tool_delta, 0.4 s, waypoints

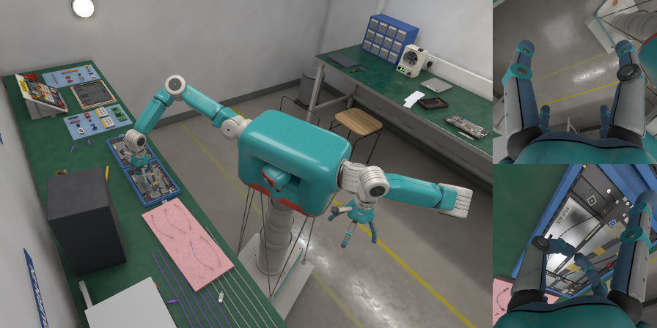R -423 1135 1151, -1 100 0, 89 0 45, 3, tips 0 -8 111, 91 0 113, 0 8 111, -95 0 110. L 397 843 649, 0 100 0, -84 0 55, 126, tips 0 73 123, 73 0 123, 0 -73 123, -73 0 123. Base. Camera 1181, 5 67 74, 100 -7 0

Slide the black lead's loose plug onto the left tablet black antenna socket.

R557496500501500536499t500500500i506500495m500500500r498500498 L500500500 B500500500
